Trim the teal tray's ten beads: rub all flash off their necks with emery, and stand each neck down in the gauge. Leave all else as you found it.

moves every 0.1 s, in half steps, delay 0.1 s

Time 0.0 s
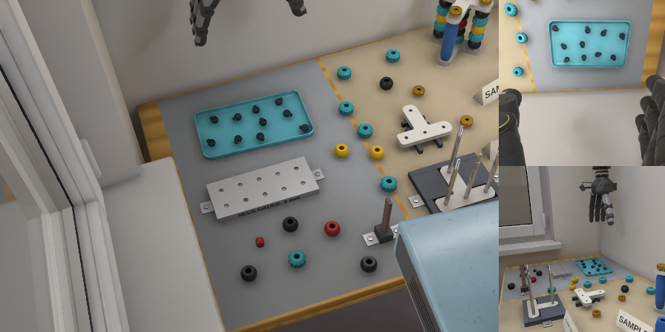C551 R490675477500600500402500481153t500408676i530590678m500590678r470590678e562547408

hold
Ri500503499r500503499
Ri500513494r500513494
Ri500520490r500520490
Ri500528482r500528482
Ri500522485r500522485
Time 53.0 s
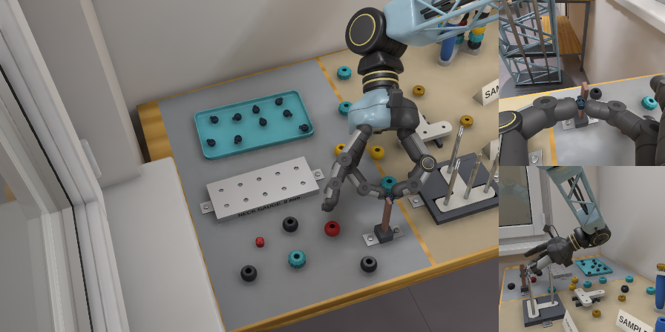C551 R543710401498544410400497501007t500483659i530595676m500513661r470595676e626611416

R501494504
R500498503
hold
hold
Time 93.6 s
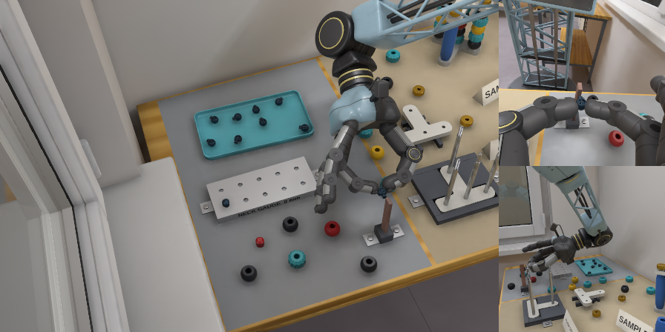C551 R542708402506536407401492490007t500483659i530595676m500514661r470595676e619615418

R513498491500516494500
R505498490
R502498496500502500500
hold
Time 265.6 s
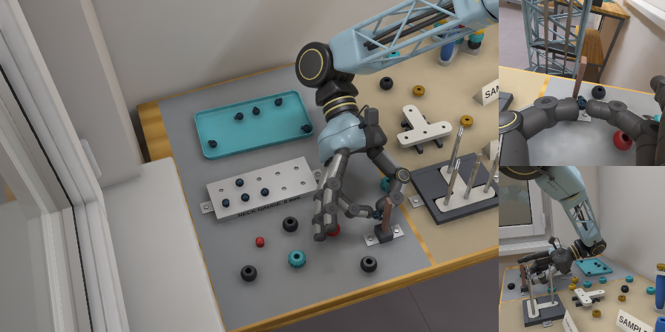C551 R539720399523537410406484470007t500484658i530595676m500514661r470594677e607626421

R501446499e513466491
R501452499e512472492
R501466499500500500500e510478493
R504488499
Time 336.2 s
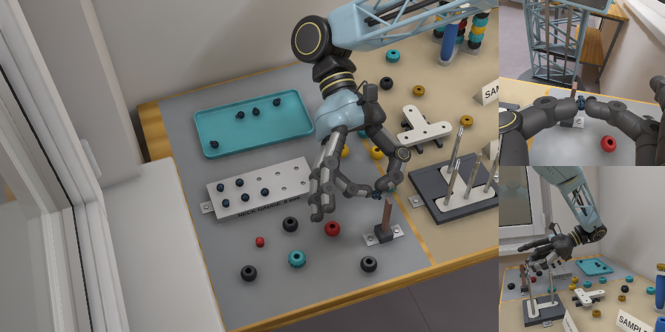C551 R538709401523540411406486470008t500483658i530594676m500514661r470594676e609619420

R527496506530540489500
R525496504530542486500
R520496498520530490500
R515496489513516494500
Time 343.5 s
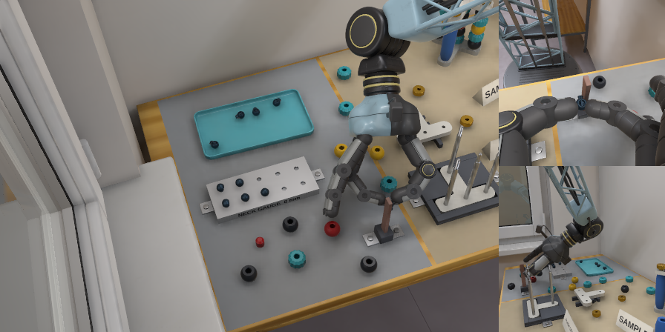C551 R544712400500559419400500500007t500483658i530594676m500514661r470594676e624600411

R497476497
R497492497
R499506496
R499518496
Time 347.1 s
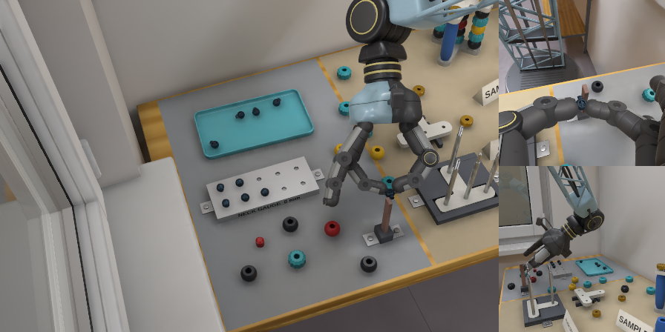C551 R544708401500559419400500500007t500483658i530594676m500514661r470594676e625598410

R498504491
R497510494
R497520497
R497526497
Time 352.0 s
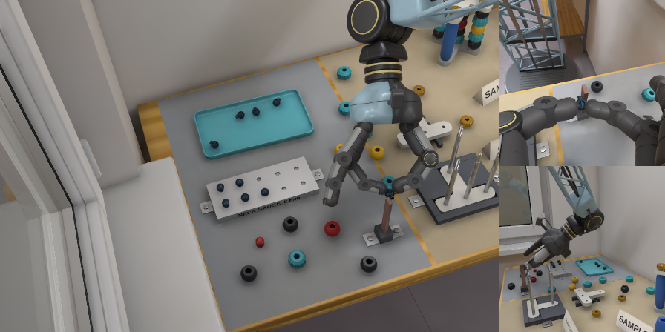C551 R543708401499559419400500501007t500483658i530594676m500514661r470594676e624598410

R503502500505478533500
R503502500504478534500
R501504499502480536500
R503504500501480537500
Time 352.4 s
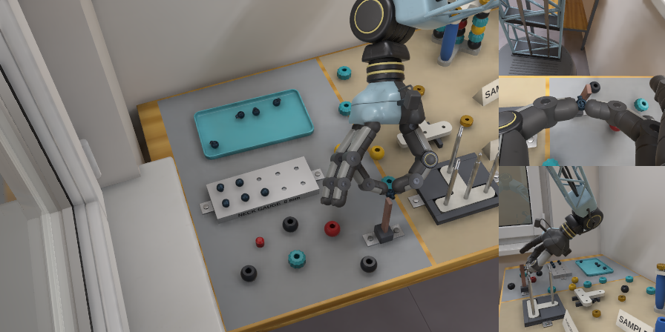C551 R544709401497562421404476484007t500483658i530594676m500514661r470594676e633603411

R504504502498480537500
R503504500498480534500
R501504501497484530500
R500502500496488525500
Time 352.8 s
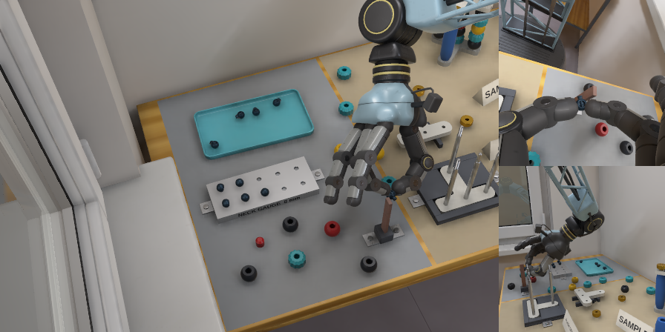C551 R544709401493560420417452471007t500483658i530594676m500514661r470594676e640611413

R501502501496492514500
hold
R500500497500500500500
hold
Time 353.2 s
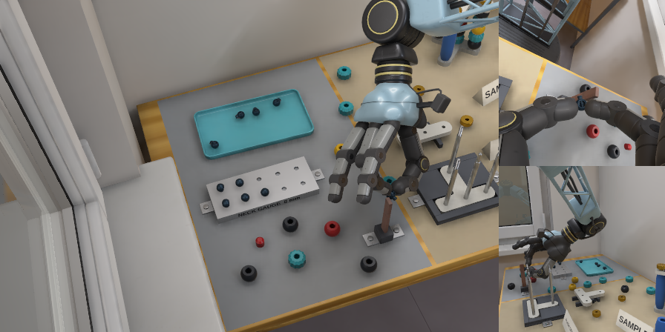C551 R544710401492558419423444468007t500483658i530594676m500514661r470594676e642614414

hold
hold
R497494508
R493488517
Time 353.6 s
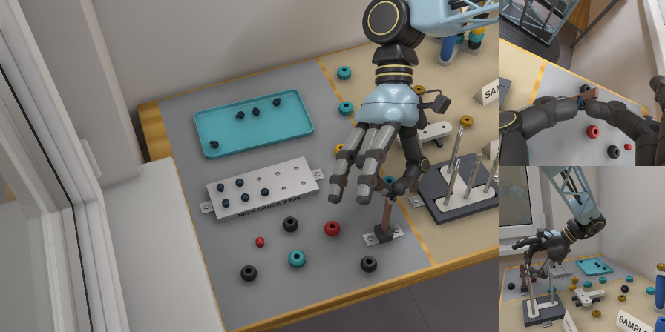C551 R545710401491558419423444468007t500483658i530594676m500514661r470594676e642613414

R482486525507498499500
R467490532516496497500
R441508539532492493500
R420528543547488492500
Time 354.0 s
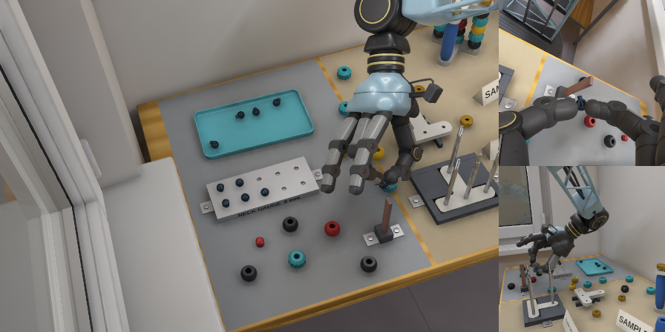C551 R541707406493562422423447464007t500483658i530594676m500514661r470594676e637611414

R407540543560484495500e396450492
R403542545564480499500
R407540543563478505500
R417538540558478507500
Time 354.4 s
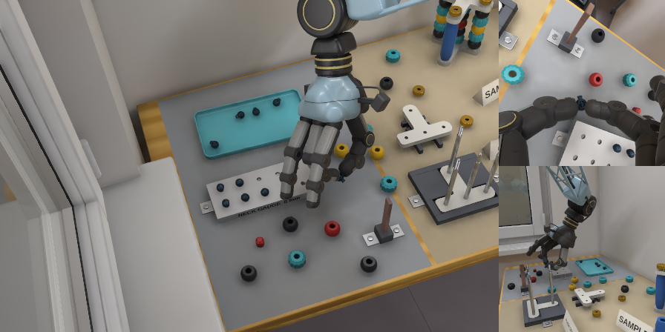C551 R520717418504589455428472436007t500483658i530594676m500514661r470594676e610600412

R440532530543482509500
R465530518526486508500
R484518509514494506500
hold
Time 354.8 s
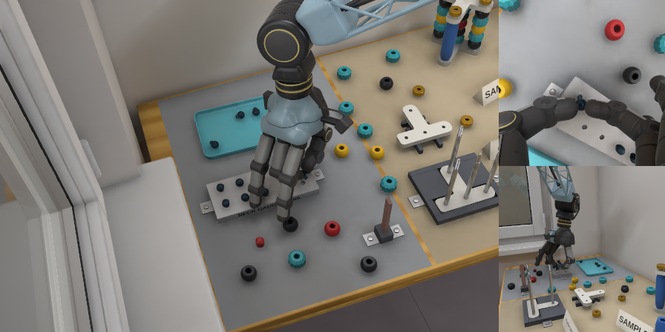C551 R509723424504598479437486424007t500483658i530594676m500514661r470594676e602596410

hold
hold
hold
R501508499t500509495
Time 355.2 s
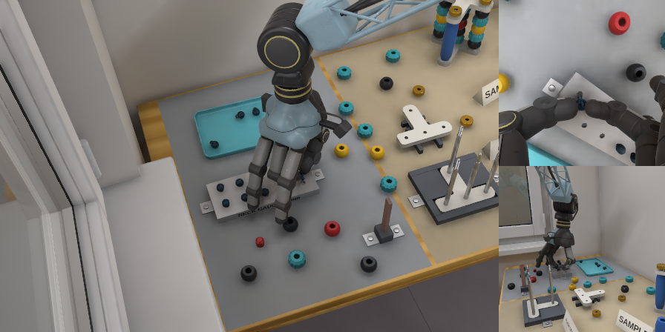C551 R509724424503598482438487423007t500483658i530594676m500514661r470594676e602596409

R501516499501502499500t500508496m500486492
R500514500t500507496m500487492
R499504499500502500500t500506496m500488493
Rm500489494
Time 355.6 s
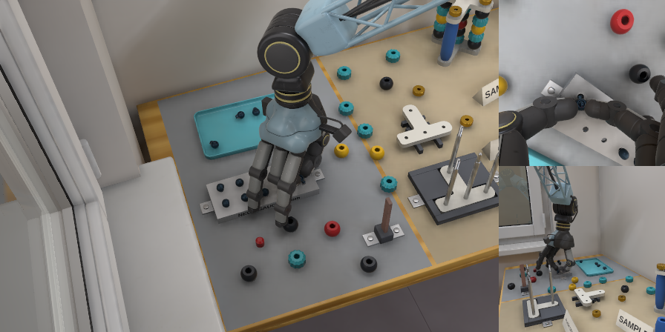C551 R509726424503598482437488423007t500483658i530594676m500513661r470595676e601596410

Rt500506497m500490494
Rt500504498m500492496
Rt500502499m500497498
Rt500499500m500501500
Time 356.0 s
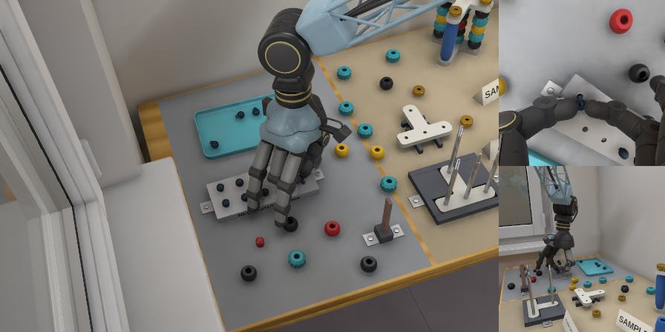C551 R509726424503598482436488424008t500483659i530594676m500513661r470595676e601596410

hold
Rt500498500m500501500
Rt500498500m500502500
Rt500496500m500504500
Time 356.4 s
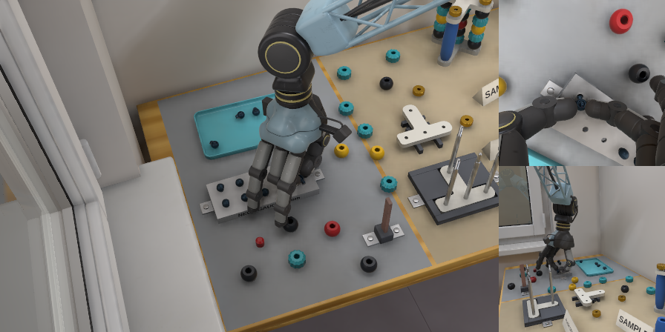C551 R509726424503598482436488424009t500482658i530594676m500514661r470595676e601596410

Rt500498500m500503500
hold
hold
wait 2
R500500500499500499500
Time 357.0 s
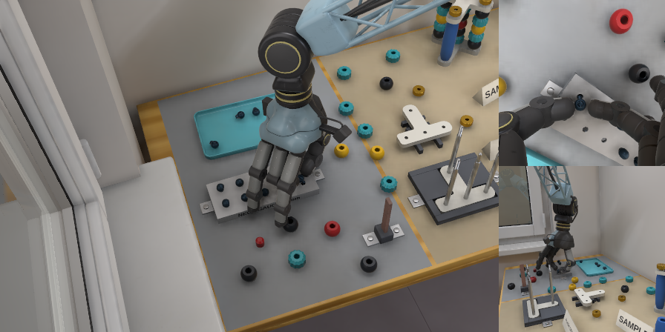C551 R509726424503598482436488424015t500479658i530594676m500517661r470595676e601596410

R500500503492494491500
R498502504482488484500
R497504503473482476500
R497502500470478473500
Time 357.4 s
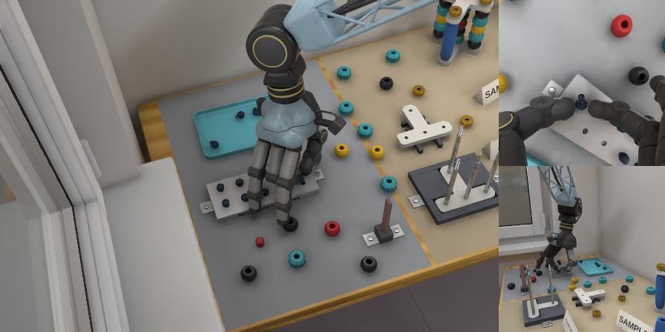C551 R509726424514595471441485421015t500479658i530594676m500517661r470595676e595604413

R494502500474482475500i500509496m500501500r500508496e437566517
R497502500483486481500i500519490r500519490
R500502500491492490500t500501500i500520489r500520489
Ri500515490r500518488
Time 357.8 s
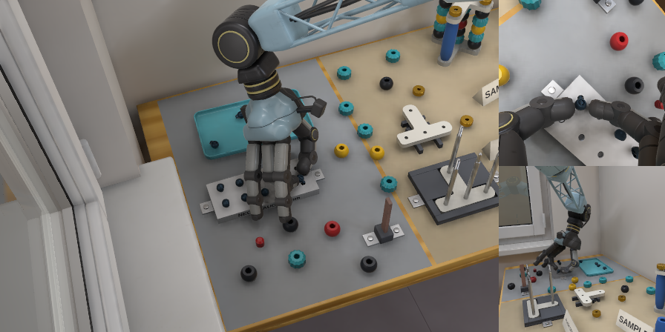C551 R508726424530587461448481417015t500480658i530610669m500518661r470610668e585614415

Ri500509493
Ri500505496r500506495
Ri500506495
hold
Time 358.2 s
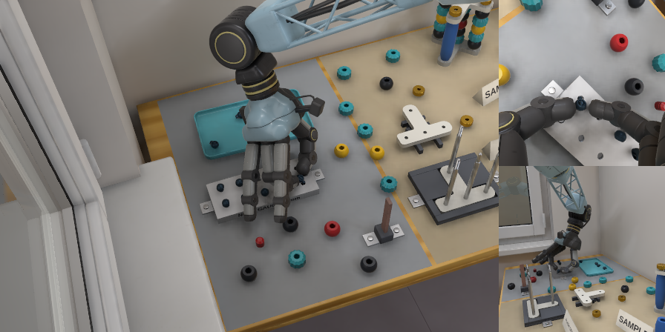C551 R509726424530587461448481417015t500480658i530616665m500518661r470619661e585614415

R500500500t500502500i500508493m500497500r500505496
Rt500505500m500494500
hold
Rt500504500m500494499
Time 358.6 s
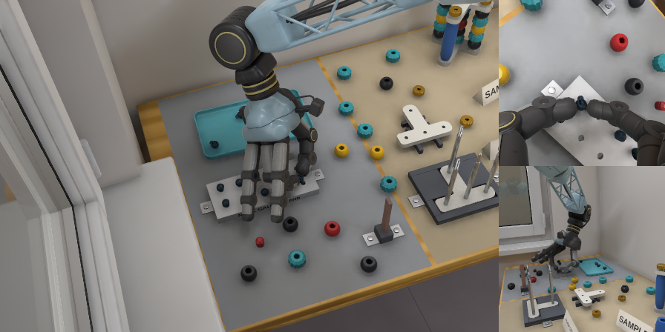C551 R508727424530587461448481417009t500483658i530622659m500515661r470624658e585614415

Rt500500499m500497498
Rt500502498i500498502m500495497r500495504
Ri500494505m500495496r500493506
Rt500504498i500491507m500494497r500493506
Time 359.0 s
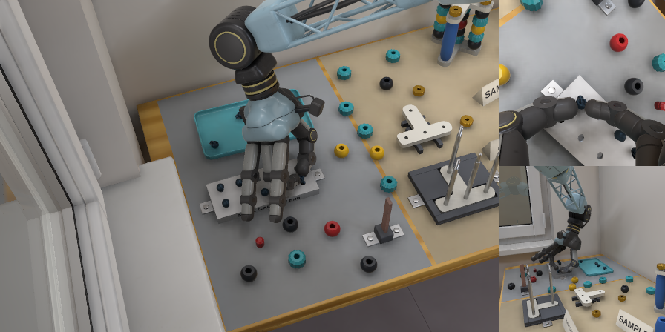C551 R508726424530587461448481417008t500483658i530622660m500514660r470621660e585614415

R500498500i500491507r500492506
R500484500i500492506m500495498r500492506
R500472500i500492505r500492506
R500478500i500493505r500492505
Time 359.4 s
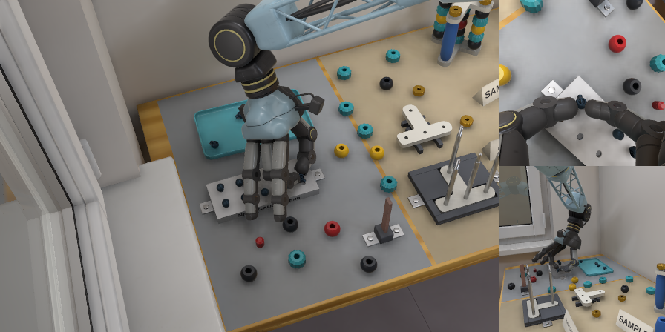C551 R508724424530587461448481417008t500483659i530613667m500514660r470613666e585614415

R501492501i500494503r500493504
Ri500494503
Ri500497502r500495503
Ri500495503r500495503
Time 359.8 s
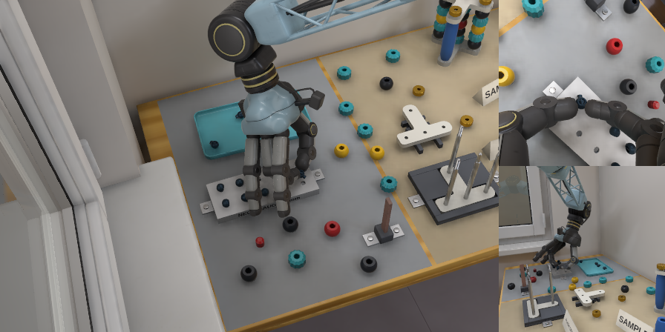C551 R508722424530587461448481417008t500483659i530604672m500514660r470605671e585612414

hold
R500498500500502500500t500504497i500498501m500494497r500498501
R494490500504518504500t500507496i500499500m500490495r500499500
R487480504511536509500t500508495i500498501m500488494r500498501
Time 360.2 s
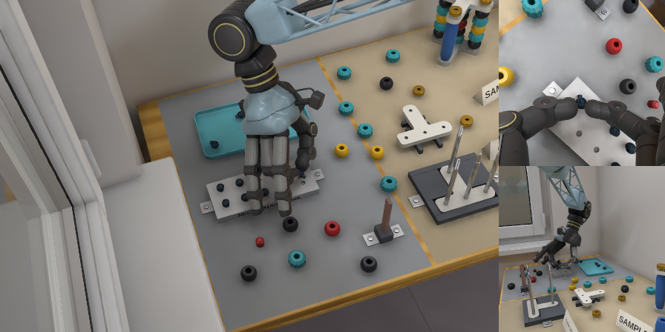C551 R508722424529587460446481418008t500483658i530601674m500514660r470601674e585612414

R480468505518558514500i500497501r500496502
R473464506523576517500i500495502r500496502
R471470504529584517500r500496502e557412462
R470478503532584514500i500497501e534406451
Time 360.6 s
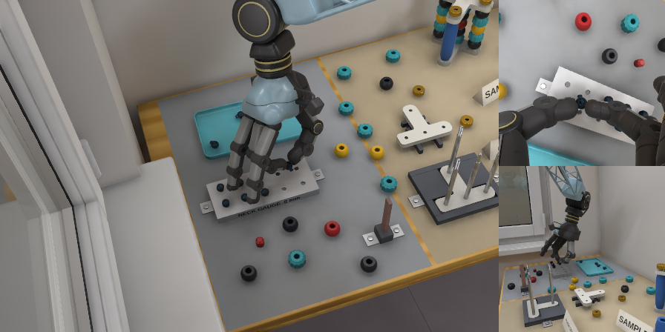C551 R502716426500595469412485454008t500483658i530597675m500514661r470597675e597596409

R469492501529578509500
R470504503528570504500
R473514503525566501500
R476516500523556498500
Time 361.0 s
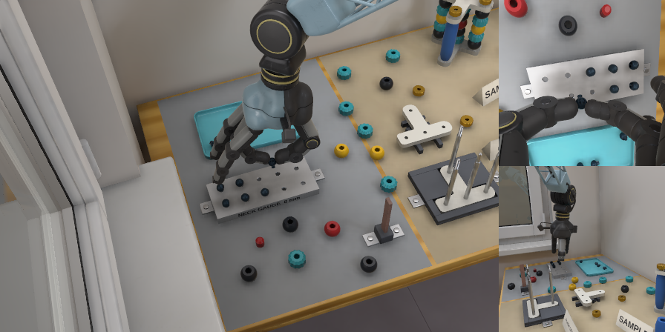C551 R495717427487599493401487503008t500483658i530595676m500514661r470596676e591579397

R479518500521548497500
R479520500520544495500
R483524499516538494500
R487526501512528495500
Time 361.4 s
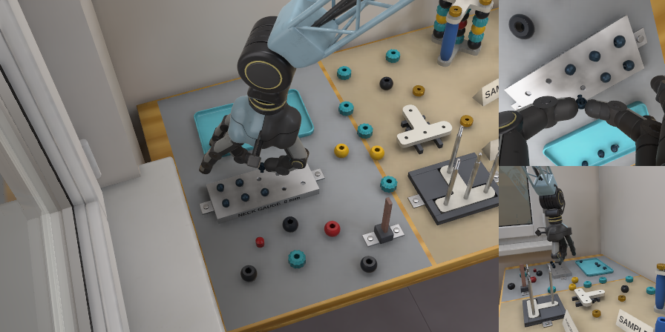C551 R491721427491599510406488533008t500483658i530595676m500514661r470596676e574572385

R493524501509516498500
R497512500504506499500
hold
hold
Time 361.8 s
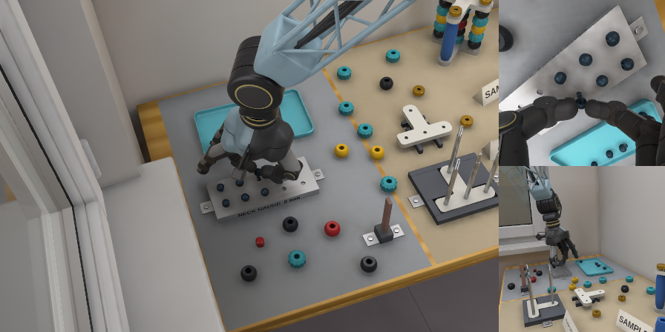C551 R490724428493599514409488540008t500483658i530595676m500514661r470596676e568573383

hold
hold
R501504499
R501510499503500500500
R501510499507502496500
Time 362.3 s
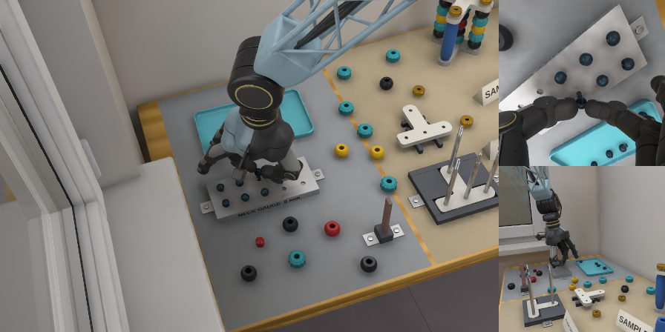C551 R490725427493599514409487540008t500483658i530595676m500514661r470596676e567573383

R500506497512502495500
R499502499516502494500e459490464
R499500499517502492500
R500500497519502491500
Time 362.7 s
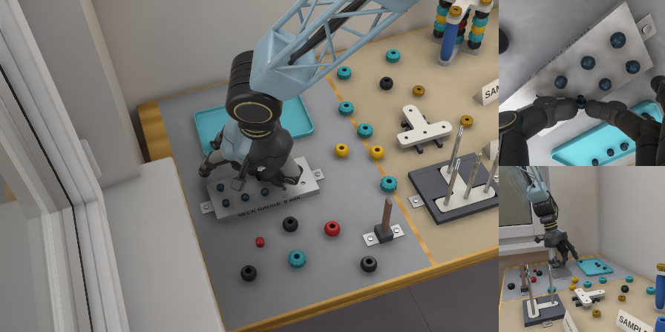C551 R490726427496598522409487540008t500483658i530595676m500514661r470596676e561572378

R499502496519502491500
R499502496519502491500
R499502496519502491500
R499502496520502493500
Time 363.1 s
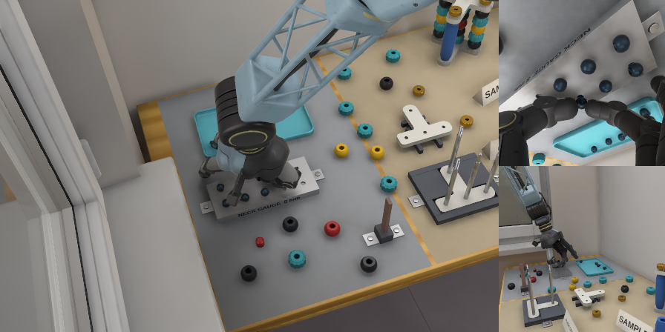C551 R490726427503593536409487540008t500483658i530595676m500514661r470596676e548570365

R499502496522504491500
R499504496520504490500
R499504496519502491500e461512468
R500502497513500494500
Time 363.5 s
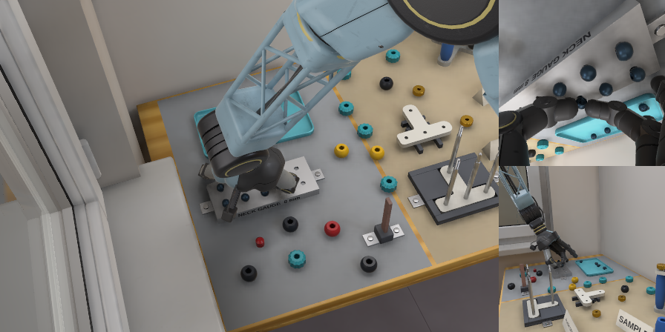C551 R490726426508588547409487540008t500483658i530595676m500514661r470596676e539571357

hold
hold
hold
Rt500504497m500494497
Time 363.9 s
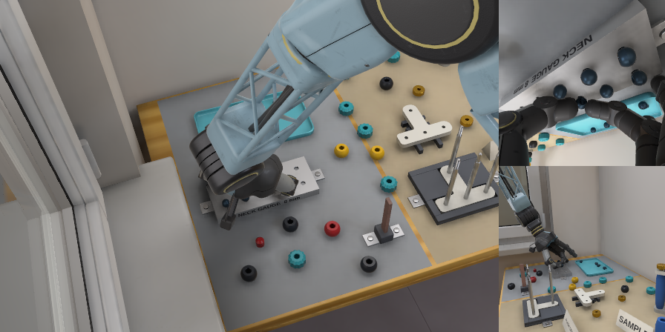C551 R490726426511585552409487539008t500483658i530595676m500514661r470596676e537572355

Rt500500501m500499500
Rt500499500m500501500
hold
Rt500498500m500502500
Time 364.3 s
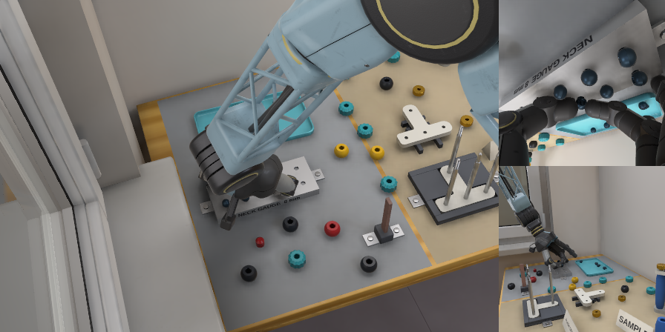C551 R490727426511585552409488539008t500483659i530595676m500514661r470596676e537572355

Rt500498500m500502500
Rt500497500i500508496m500503500r500508496
Rt500498499i500519490r500517491
Ri500520489r500520487
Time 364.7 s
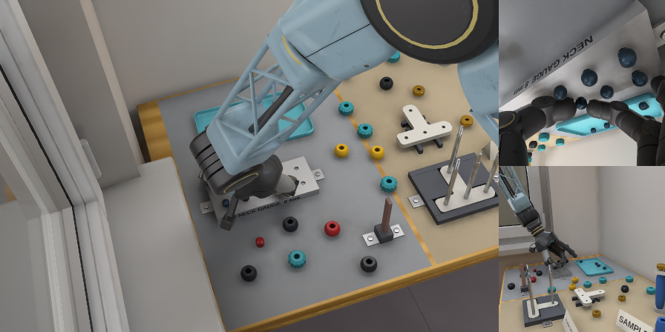C551 R490727426511585552409488539013t500481659i530598674m500517661r470599675e537572355

Ri500519487m500501499r500519487
Ri500513490r500513489
Rr500509492
R500494500i500505496r500504496
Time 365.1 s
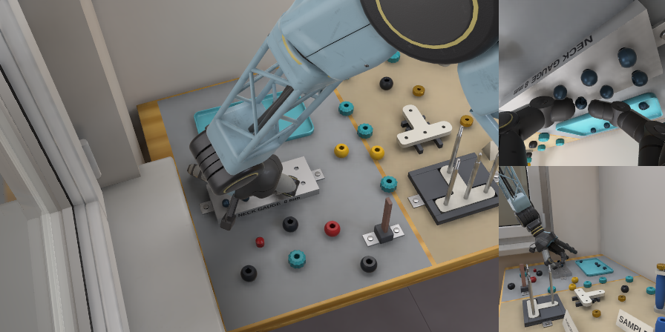C551 R490726426511585552409488539015t500480658i530619662m500518660r470620661e537572355

R500484500i500502498r500505496
R500476500i500501499r500505496
R500476500r500505496
R500484500
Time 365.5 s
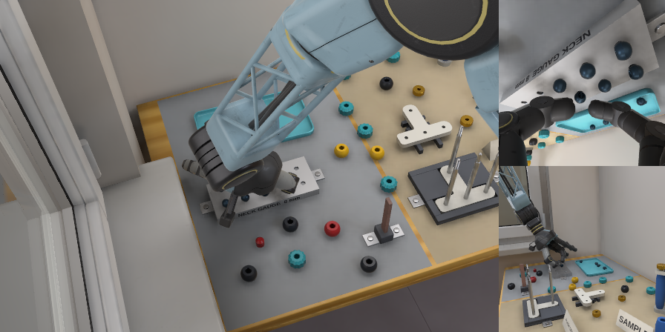C551 R490724426511585552409487539015t500480657i530624658m500518660r470623659e538570355

hold
R501498501
hold
hold
hold
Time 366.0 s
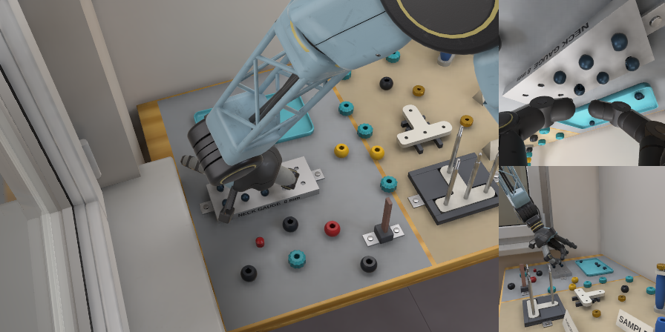C551 R490721426511585552409488539015t500480657i530624657m500518660r470625657e539569354

R498496518496500501500
R494494541490498504500
R489500569483496505500e530516557
R484506590478492506500e525528566
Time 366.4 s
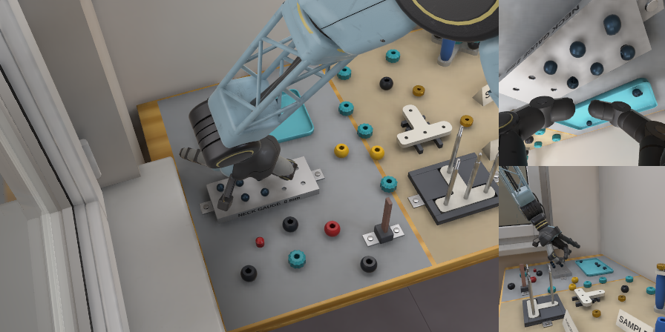C551 R489721432509587548409488539015t500480657i530624657m500518660r470625657e542569358

R481510601477492507500e523538573
R484510601475492509500e523546576
R482510600476492506500e522556578
R482510600476492506500e531566588
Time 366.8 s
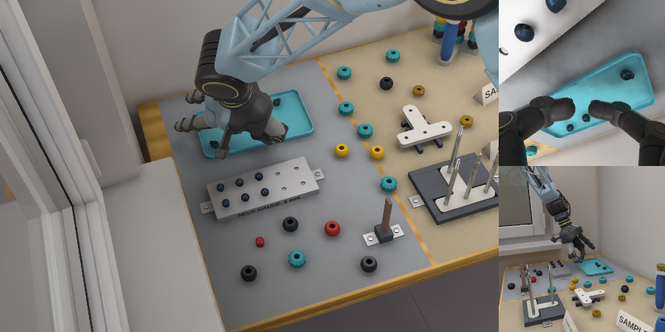C551 R484723455503595531407492535015t500480657i530624657m500518660r470625657e547581377

R486512586480494507500e535566584
R493508563484496506500
R494502535
R495500515
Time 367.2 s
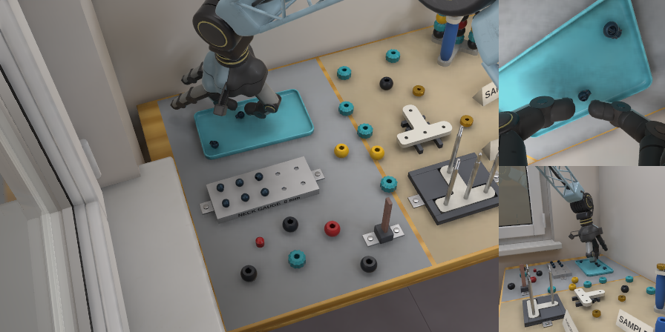C551 R482725469499598519406493533015t500480657i530624657m500518660r470625657e553592391

hold
hold
R503502500499500501500
hold
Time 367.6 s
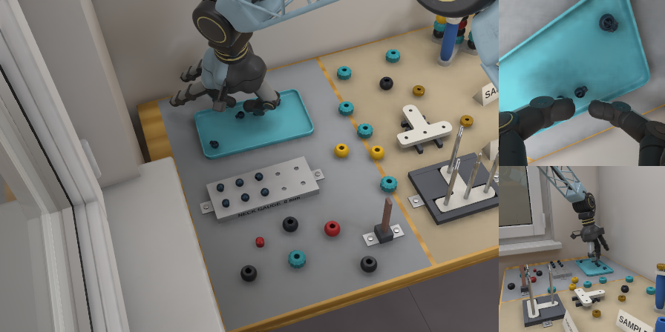C551 R482725469499598519406493533015t500480657i530624657m500518660r470625657e553593391

R500500500500500500500
R499502496503504503500
R498510491504512510500
R499518493505514512500
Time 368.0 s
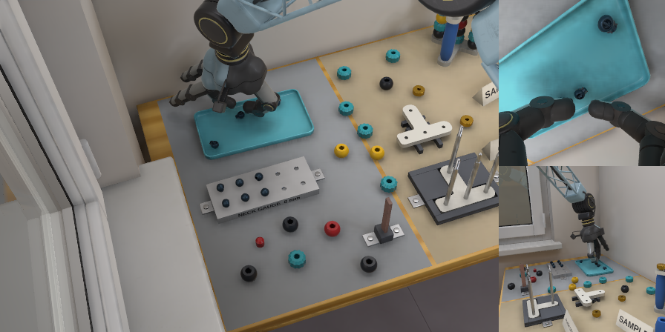C551 R482726469497598520407491535015t500480657i530624657m500518660r470625657e553592391

R500520494503510506500
R500516497
hold
R500502500501500501500
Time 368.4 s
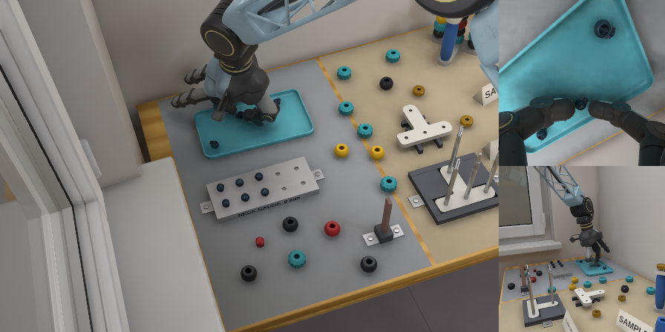C551 R481730468495598521410486540015t500480657i530624657m500518660r470625657e553592390

hold
hold
R501498501
hold
hold
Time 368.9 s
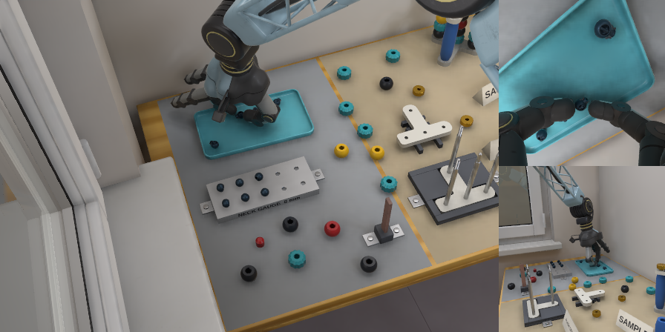C551 R481730468494597522410486540015t500480657i530624657m500518660r470625657e553592390

Rt500502500m500499500
Rt500505500m500495500
hold
Rm500495500
Rt500499500m500499500
Rt500500499i500498502m500497498r500498502
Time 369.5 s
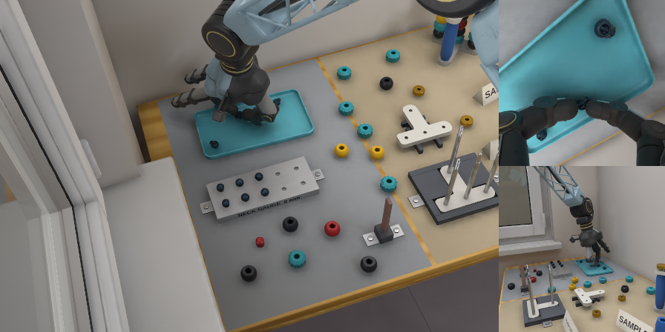C551 R481729468494597522410486540008t500483658i530624657m500515660r470625657e553592390

Ri500494505r500495504
Rt500502499i500493506r500494505
R500498500r500495504
R500490500i500495504r500493505
